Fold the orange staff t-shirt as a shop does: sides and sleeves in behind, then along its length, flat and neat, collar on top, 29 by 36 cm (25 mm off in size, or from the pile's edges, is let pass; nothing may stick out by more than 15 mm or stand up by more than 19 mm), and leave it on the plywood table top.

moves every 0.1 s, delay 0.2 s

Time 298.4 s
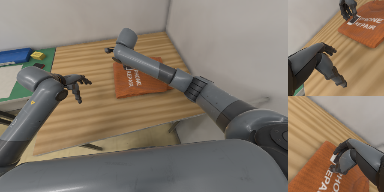C560 R474621376496599487479512597039t517519624i526575625m506575625r485576621e555588309 L425620329507599491497492400096t517513622i529394623m506393624r482393621e391595227

R518498472497501499500
R515499477
R509500487
hold
R500500500
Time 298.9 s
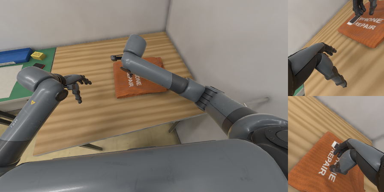C560 R484620361496599484480515597040t517519624i526575625m506575625r485576621e566595303 L425620329507599491497492400096t517513622i529394623m506393624r482393621e391595228

hold
hold
hold
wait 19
Re495506496
Re486516487
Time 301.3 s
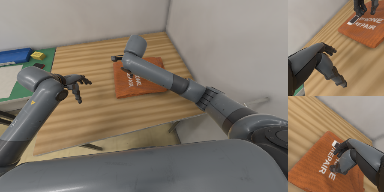C560 R484620361497599484480515597040t517519624i526575625m506575625r485576621e567595302 L425620329507599492497492400096t517513622i529394623m506393624r482393621e391595227

Re478521481
Re475520480
R500500500e474518480
Re473515479
Re480510485
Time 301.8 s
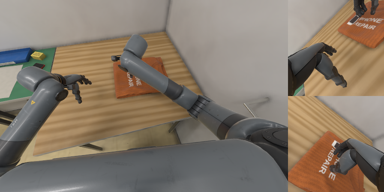C560 R484619361496599483480516597040t517519624i526575625m506575625r485576621e558603295 L425620329507599492497492400096t517513622i529394623m506393624r482393621e391595228

hold
hold
R501500501
hold
hold
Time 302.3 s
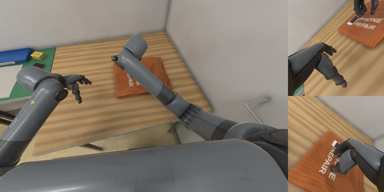C560 R484619361497599483480516597040t517519624i526575625m506575625r485576621e550607289 L425620329507599492497492400096t517513622i529394623m506393624r482393621e391595228

R506499495t500499500i500501500m500501500r500501500e509500500
R512499491499500500500t500493500i501507500m500507500r499506500e519500501
R517499489t500487500i501512500m500512500r499512500e524499502
R520499487499500499500t500484500i501516500m500516500r499515500e525500500
R521499486498500498500t500482500i501516500m500517500r499516500e522502495
